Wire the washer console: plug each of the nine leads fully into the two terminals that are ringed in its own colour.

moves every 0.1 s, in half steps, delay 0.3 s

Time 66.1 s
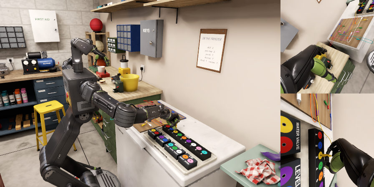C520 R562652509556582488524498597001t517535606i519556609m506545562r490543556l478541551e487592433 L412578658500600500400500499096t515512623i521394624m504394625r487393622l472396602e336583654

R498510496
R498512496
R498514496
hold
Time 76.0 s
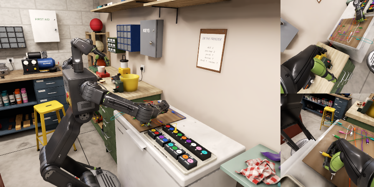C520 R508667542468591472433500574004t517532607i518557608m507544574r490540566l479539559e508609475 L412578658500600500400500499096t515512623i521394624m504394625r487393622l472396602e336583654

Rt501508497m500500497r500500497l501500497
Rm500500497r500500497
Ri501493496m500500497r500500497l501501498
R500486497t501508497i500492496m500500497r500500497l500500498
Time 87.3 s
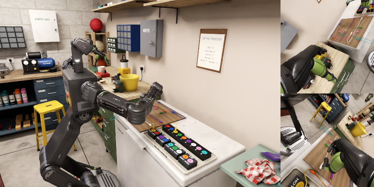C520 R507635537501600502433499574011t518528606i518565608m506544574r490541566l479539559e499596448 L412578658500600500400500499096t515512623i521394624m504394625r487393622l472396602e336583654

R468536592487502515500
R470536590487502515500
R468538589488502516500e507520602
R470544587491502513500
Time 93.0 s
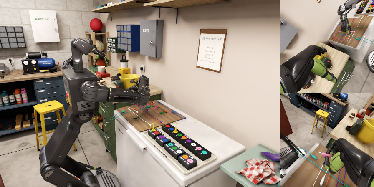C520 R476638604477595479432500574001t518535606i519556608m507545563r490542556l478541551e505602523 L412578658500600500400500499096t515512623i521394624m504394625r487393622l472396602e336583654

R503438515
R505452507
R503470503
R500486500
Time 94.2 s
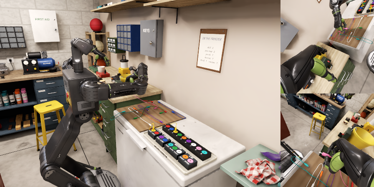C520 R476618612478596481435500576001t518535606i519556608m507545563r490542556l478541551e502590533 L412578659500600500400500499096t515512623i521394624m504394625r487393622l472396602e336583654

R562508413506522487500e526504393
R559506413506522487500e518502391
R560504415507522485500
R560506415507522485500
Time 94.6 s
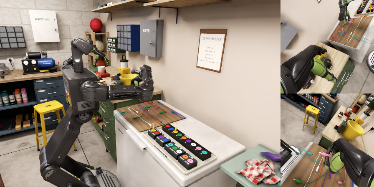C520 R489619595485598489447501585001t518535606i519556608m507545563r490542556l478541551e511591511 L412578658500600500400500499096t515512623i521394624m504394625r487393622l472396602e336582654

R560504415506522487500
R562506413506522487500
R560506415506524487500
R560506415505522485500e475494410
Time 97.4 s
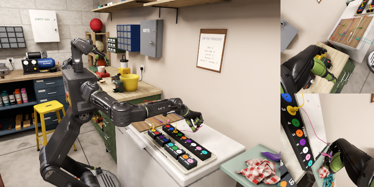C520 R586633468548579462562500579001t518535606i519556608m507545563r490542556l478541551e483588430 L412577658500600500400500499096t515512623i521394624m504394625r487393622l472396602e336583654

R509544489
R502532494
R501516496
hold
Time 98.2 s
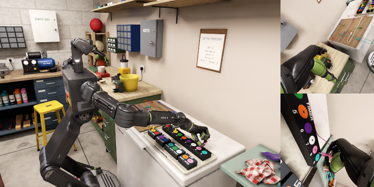C520 R593649460548574454570499572001t517534606i520555608m507545563r490543556l478541551e487592433 L412577658500600500400500499096t515512623i521394624m504394625r487393622l472396602e336583654

hold
hold
R496498502
hold
R499498502
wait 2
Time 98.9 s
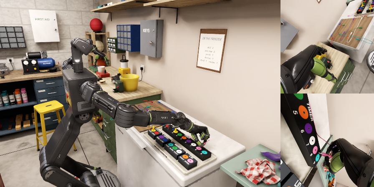C520 R593649460548574454569500572001t517534606i520555608m507545563r490543556l478541551e487592433 L412577658500600500400500499096t515512623i521394624m504394625r487393622l472396602e336583654

R492502506
R487506512
R488508511
R495508506
R504506501t502508496i500493496
R510506498
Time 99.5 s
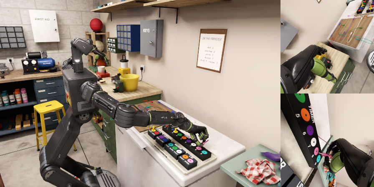C520 R592650461548574454570500572001t517534606i520555608m507545563r490543556l478541551e487592433 L412577658500600500400500499096t515512623i521394624m504394625r487393622l472396602e336583654

R508506499
R504506498
R499504502
R493502505
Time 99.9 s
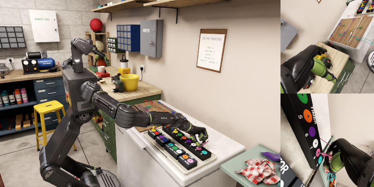C520 R592652462548574454569499572001t518535606i519555608m507545563r490543556l478541551e488593434 L412577658500600500400500499096t515512623i521394624m504394625r487393622l472396602e336583654

R488500508
R485498511
R484498510
R485500508
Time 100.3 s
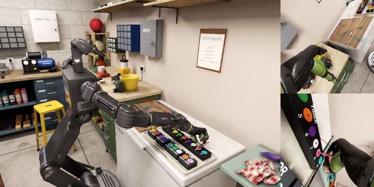C520 R592652462548574454570499572001t517535606i519556608m507545563r490543556l478541551e488593434 L412577658500600500400500499096t515512623i521394624m504394625r487393622l472396602e336583654

R488500505
R492500503
R496500502
hold
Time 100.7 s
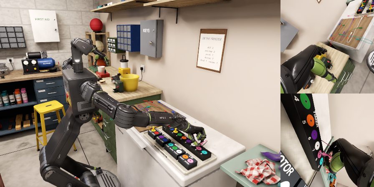C520 R589652464548574454570499572000t518535606i519555608m507545563r490543556l478541551e487593433 L412578658500600500400500499096t515512623i521394624m504394625r487393622l472396602e336583654

hold
R503494497
R508488491
R515488486
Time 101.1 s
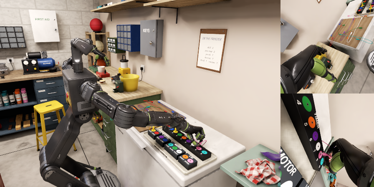C520 R589652465548574454570499572000t518535606i519555608m507545563r490543556l478541551e486593433 L412577658500600500400500499096t515512623i521394624m504394625r487393622l472396602e336583654

R517494483
R513500488
R508502491
R502506494
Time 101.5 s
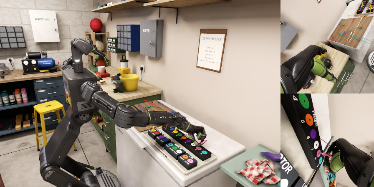C520 R590651463548574454570500572001t518535606i519555608m507545563r490543556l478541551e487593433 L412577658500600500400500499096t515512623i521394624m504394625r487393622l472396602e336583654

R500508497
R498506499
R497508500
R499510502
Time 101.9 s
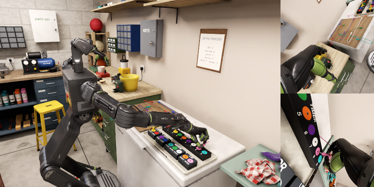C520 R593652461548574454570500572001t518535606i519555608m507545563r490543556l478541551e488593434 L412577658500600500400500499096t515512623i521394624m504394625r487393622l472396602e336583654

R499508502
R497502500
R495498503
R489496509
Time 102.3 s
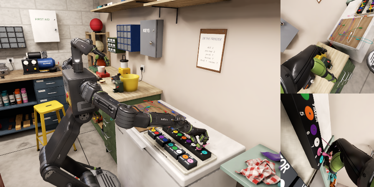C520 R592653461548575454569499572000t518535606i519556608m507545563r490543556l478541551e488594434 L412577658500600500400500499096t515512623i521394624m504394625r487393622l472396602e336583654

R485496514
R484498515
R483500514
R487502512
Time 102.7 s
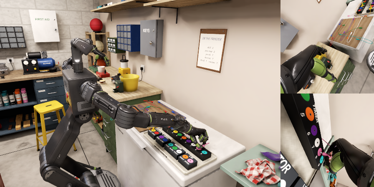C520 R592653461548574454570499572000t517535606i519556608m507545563r490543556l478541551e488593434 L412577658500600500400500499096t515512623i521394624m504394625r487393622l472396602e336583654

R491504508t501508496i502491495
hold
hold
hold
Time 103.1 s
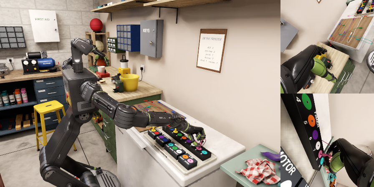C520 R589652464548574454570499572001t517535606i519556608m507545563r490543556l478541551e487593433 L412577658500600500400500499096t515512623i521394624m504394625r487393622l472396602e336583654

hold
R496502502t501512494i501487492
R493502502
R494504500t502513494i501486492
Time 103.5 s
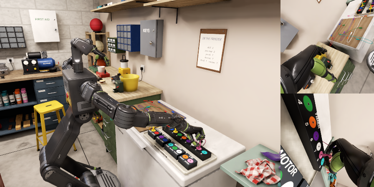C520 R589653465548574454570499572001t517535606i520556609m507545563r490543556l478541551e487593433 L412578658500600500400500499096t515512623i521394624m504394625r487393622l472396602e336583654

R497506497
R497508497t502513493
R497510497
hold
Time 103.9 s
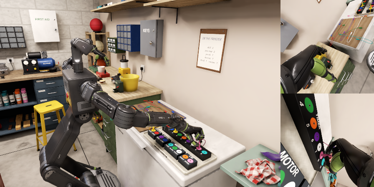C520 R588653465549574454569499572001t517535606i520556609m507545563r490543556l478541551e486593433 L412578658500600500400500499096t515512623i521394624m504394625r487393622l472396602e336583654

hold
hold
R498504499i501486491
R500502500502500501500t503509496i501489493m500500503r500499502l500500501
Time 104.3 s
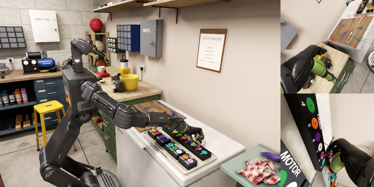C520 R588654465549574454569499572001t516535606i520556609m507545563r490543556l478541551e486593433 L412578658500600500400500499096t515512623i521394624m504394625r487393622l472396602e336583654

R503498497509500511500t502502498i499498496m500499506r501497504l501499505
R502494494517500520500t502498500i498504498m500499510r500498508l501497506
R504488493522500524500t501497501i497506499m500499508r500499507l501498506
R505482494523500522500t500496501i498505500m499500508
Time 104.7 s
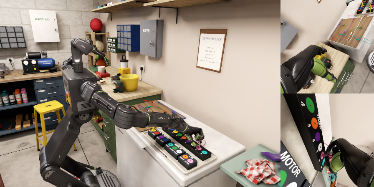C520 R588654465548575455570499572000t516535606i521556609m507545564r490542557l478541552e486593433 L412578658500600500400500499096t515512623i521394624m504394625r487393622l472396602e336583654

R507478495523500522500t500498500r500500502
R507478495521500521500m499501504r500500501l500500501
R504486498514500515500i500499500r500500501l500500501
hold
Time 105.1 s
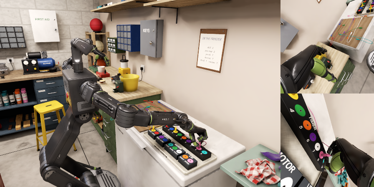C520 R588652464533589468569500572006t518532606i518562608m506543574r490540565l479539558e488593434 L412577658500600500400500499096t515512623i521394624m504394625r487393622l472396602e336583654

Rm500501501
hold
Rt500505501i501495500m501500499
R497496500
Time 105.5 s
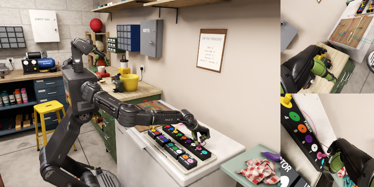C520 R589650464525594476569500572007t518532606i518562608m506544576r490540566l479539559e490593436 L412577658500600500400500499096t515512623i521394624m504394625r487393622l472396602e336583654

Rt500504500i501495500m500500498
Ri500495500
R499498502i500495500
R499500502t500501500i501495499
R499502502t500497500i501494499
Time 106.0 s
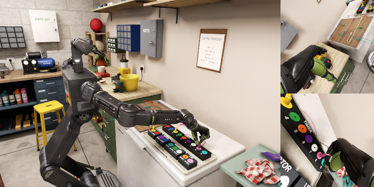C520 R588650464525594475569500572000t518536607i519557608m506544575r490540566l479539559e490593436 L412577658500600500400500499096t515512623i521394624m504394625r487393622l472396602e336583654

R498510499t500502499i500496498
R498520499t500504498i500496498m500500498r500500498l500500499
R497528497t501506498i501496498m500500497r500500497l500500498
R497534497t501506498i501495498m500500497
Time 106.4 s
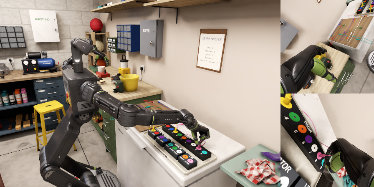C520 R589650465526593476569500572000t518535607i519552608m506544574r490540566l479539559e490593436 L412577658500600500400500499096t515512623i521394624m504394625r487393622l472396602e336583654

R500536497499498502500t501507497m500500497r500500497l501501498
R500542497t501508497i501494497m500500497r500501498l501501498
R500546497
R500548497t501509497i501492497m500500498r500501498l500501498
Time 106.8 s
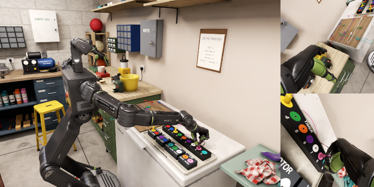C520 R588652465527593476570498572000t517535606i519552607m506544571r490540563l479539557e490594436 L411578658500600500400500499096t515512623i521394624m504394625r487393622l472396602e336583654

R500550497
R500550497495498506500
Rt502507499i501492499m500500499r500500499l500500499
Rt502504500i501495500
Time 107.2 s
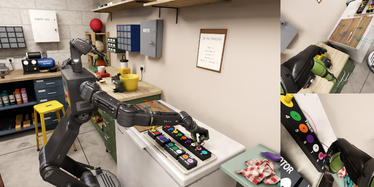C520 R588652465528593477569497572000t517536604i519554605m506544568r490541561l479540555e490594437 L411578658500600500400500499096t515512623i521394624m504394625r487393622l472396602e337583654

Rm500499501r500500501l500499501
hold
R503544497i500495501r500500502
R503524497t502501502i499499502m500500502r500500502l501500502
R503504497t502496502i499506502m500499503l500500502
R504492495497500503500t502493502i498511502m500500505r500500502
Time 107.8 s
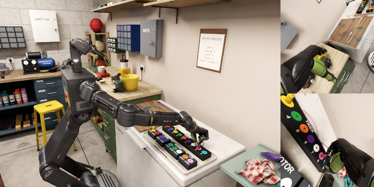C520 R588653465527593477569498572000t516536604i520554605m506544568r490541561l478540555e491594437 L411578658500600500400500499096t515512623i521394624m504394625r487393622l472396602e337582654

R498480499t501493502i498512501m500499504r500500502l500500502
R484464513i499507501m500500503
R472452526500502500500r500500502
R468434531503512503500l500500501
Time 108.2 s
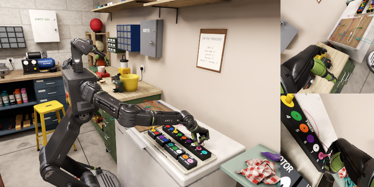C520 R589652465525594475569501572004t517532606i518559607m506543571r490541563l478540557e491594437 L412578658500600500400500499096t515512623i521394624m504394625r487393622l472396602e337583654

R471422530509524505500i500499500r500499501
R482436530510532506500r500499501
R491458532512536508500l501499501
R496478539512536508500
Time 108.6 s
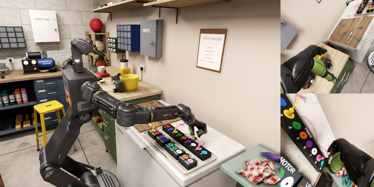C520 R584642469523594475572501570012t517528607i517566608m506543574r490541565l478540559e488591434 L412577658500600500400500499096t515512623i521394624m504394625r487393622l472396602e336583654

R498490548513536506500
R498496554512536505500
R497498556512534505500
R497498556513534503500
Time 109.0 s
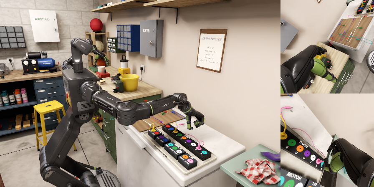C520 R581632476512597479587500549011t517528607i517565608m506543574r490540566l479539560e489589435 L412577658500600500400500499096t515512623i521394624m504394625r487393622l472396602e336583654

R497498553514536502500e525500529
R497498553514536502500
R495498554516536500500
R495498554514536499500
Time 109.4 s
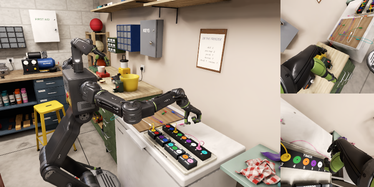C520 R580632488504599486597500525011t517528607i517565608m506543574r490540566l479539560e495591441 L412578658500600500400500499096t515512623i521394624m504394625r487393622l472396602e336583654

R494498553513536498500
R494498553514534496500
R494500553514534496500
R495500551514536496500
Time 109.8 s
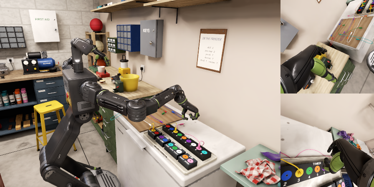C520 R580632501501600496600499497011t517528607i517565608m506543574r490540566l479539560e500592448 L412578658500600500400500499096t515512623i521394624m504394625r487393622l472396602e336583654

R495498551514536496500
R494498553514536496500
R494500553514534496500
R495508549512534495500e516506548
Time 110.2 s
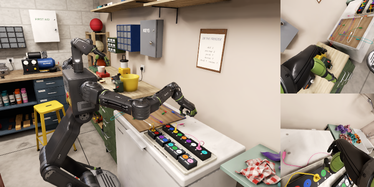C520 R579632513504600506596498471011t517528607i517565608m506543574r490540566l479539560e505594457 L412578658500600500400500499096t515512623i521394624m504394625r487393622l472396602e336583654

R495516543512536492500
R494528537511536491500
R494540532509534489500
R494544529508534488500
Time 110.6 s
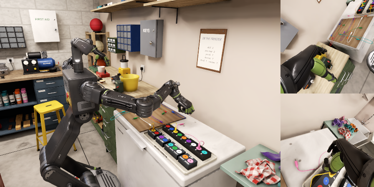C520 R578633525510598514585499447011t517528607i517565608m506543574r490540566l479539560e509596467 L412578658500600500400500499096t515512623i521394624m504394625r487393622l472396602e336582654

R494544529508536488500
R495546527509536489500
R494548529510534488500
R492554533509534487500e497528558
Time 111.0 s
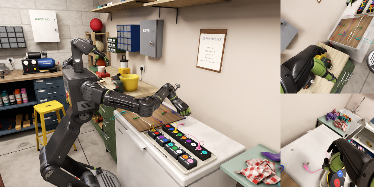C520 R578641533522596517567498426011t517528607i517565608m506543574r490540566l479539560e510601477 L412578658500600500400500499096t515512623i521394624m504394625r487393622l472396602e336582654

R494562537506532490500
R497560537505522494500
R495554533504512495500
R496536523
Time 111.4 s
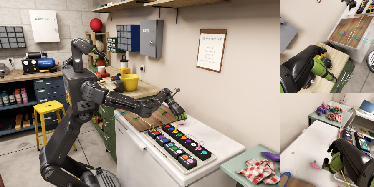C520 R577652540535592516545499411011t517528607i517565608m506543574r490540566l479539560e510608488 L412578658500600500400500499096t515512623i521394624m504394625r487393622l472396602e336582654

R498522511
R500508503
hold
R498498499
